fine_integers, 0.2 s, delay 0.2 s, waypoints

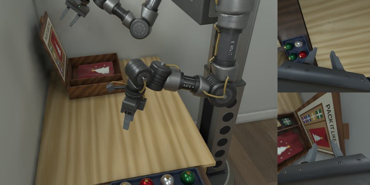R 600 -351 1126, 67 -6 -74, 73 -7 68, 44. L 423 279 952, 21 0 -98, -49 -87 -10, 44. Base. Camera 545 1004 1610, -18 -79 -58, -97 24 -2
59953,-35085,112623,18586,16923,6569,4442,42318,27920,95238,-29665,7938,-3110,4446,0,0,0

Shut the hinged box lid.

61541,-34703,115263,18231,16573,7006,4442,42324,27922,95233,-29697,7942,-3142,4446,0,0,1
